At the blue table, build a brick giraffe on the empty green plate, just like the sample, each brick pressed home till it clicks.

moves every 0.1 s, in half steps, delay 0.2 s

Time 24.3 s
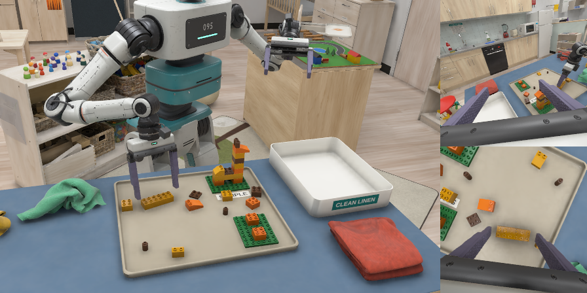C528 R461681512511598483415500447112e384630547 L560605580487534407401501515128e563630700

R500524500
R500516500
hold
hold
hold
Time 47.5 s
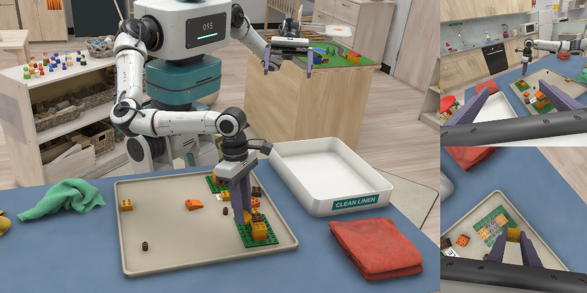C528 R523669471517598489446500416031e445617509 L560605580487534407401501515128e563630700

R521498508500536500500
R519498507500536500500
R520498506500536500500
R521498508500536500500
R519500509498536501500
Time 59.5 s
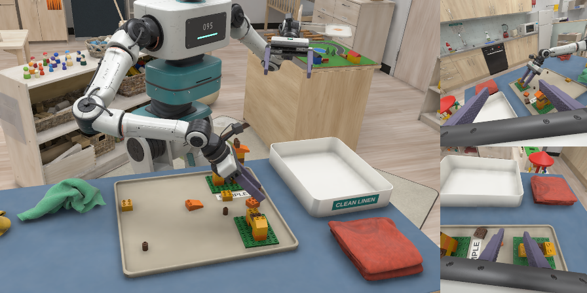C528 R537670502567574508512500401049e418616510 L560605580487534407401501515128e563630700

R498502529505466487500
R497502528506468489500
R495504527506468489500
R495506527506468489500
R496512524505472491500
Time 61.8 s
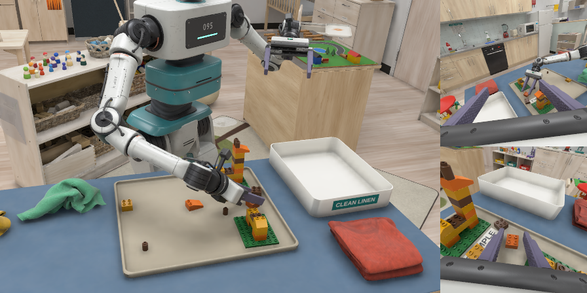C528 R536683514564557551562501421049e428627515 L560605580487534407401501515128e563630700

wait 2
R500500500500500500460
R500500500500500500460
R500500500500500500460
hold
R500500500500500500469
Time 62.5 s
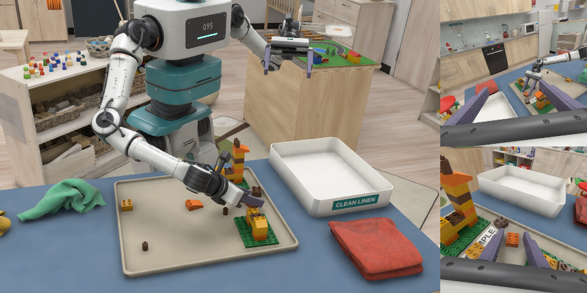C528 R535684514564558551562501421049e428627516 L560605580487534407401501515128e563630700

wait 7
R501500502
hold
hold
hold
R499478498
R499456494500504500500
R499438478500512500500
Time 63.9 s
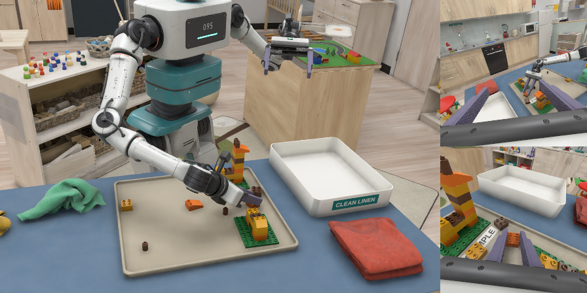C528 R535684515564558551562501421030e428627516 L560605580487534407401501515128e563630700

R500432462500520500500
R498440448500528500500
R496454440501534497500
R496466435501536497500
R495476438500534500500
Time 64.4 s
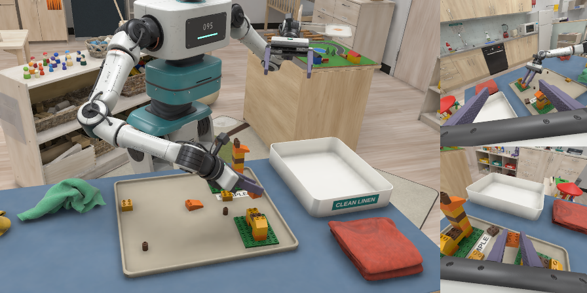C528 R535668505572558538546501411030e421620512 L560605580487534407401501515128e563630700

R497494451500526500500
R498508468500518500500
R499510483
hold
hold
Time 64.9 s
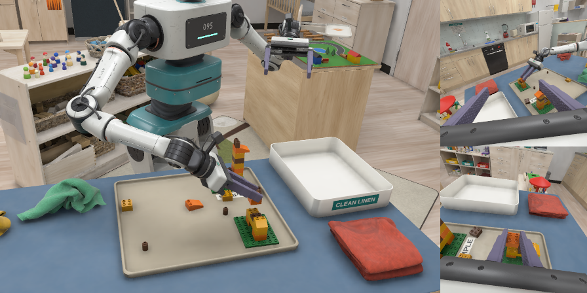C528 R534665492579558520523501403030e414617512 L560605580487534407401501515128e563630700

hold
R501514502
R501530502
R498532501
R497522499
R501512497
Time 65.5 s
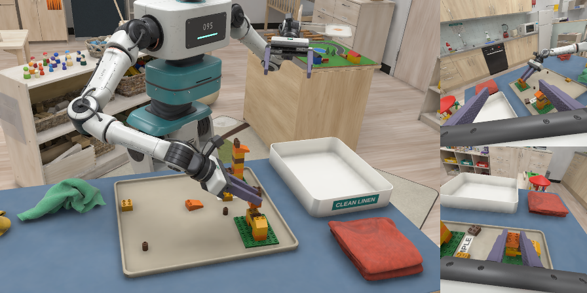C528 R534667492579558520524501403030e414618512 L560605580487534407401501515128e563630700

hold
R501504497
R499506498
R498510501
R499516503499500503500
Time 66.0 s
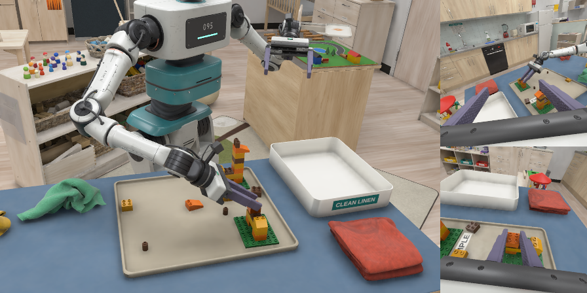C528 R534672492579558520524501403030e415620513 L560605580487534407401501515128e563630700

R497522504500500504500
R497526504501500506500
hold
hold
hold
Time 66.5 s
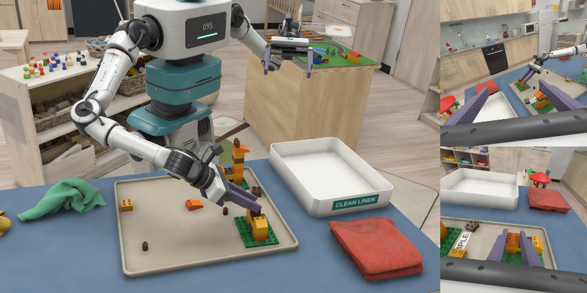C528 R534673492579558519523501403030e416620513 L560605580487534407401501515128e563630700

R499512503501500502500
R501502502500500500511
R501500502
hold
hold
hold
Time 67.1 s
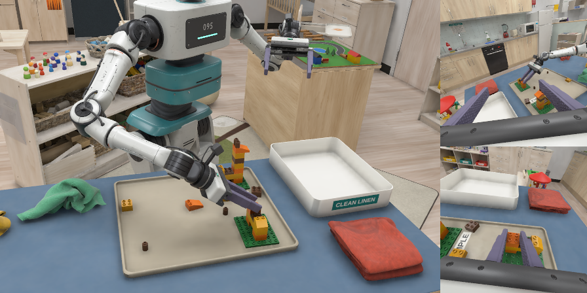C528 R534673492579558519523501403031e415620513 L560605580487534407401501515128e563630700

hold
R500480500
R497464504
R485468525
R470482549499502503500
R459496568
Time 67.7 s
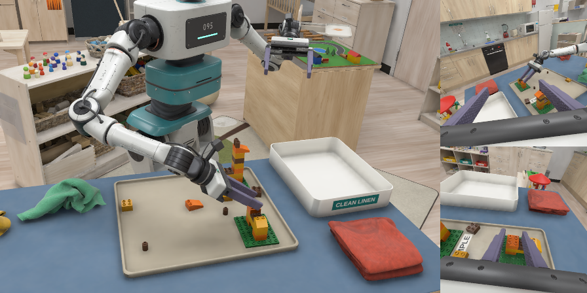C528 R534669492579558519523501403041e414618513 L560605580487534407401501515128e563630700

R454506577
R452512577501502502500
R455516574499502503500
R462518564
R471520551501500502500
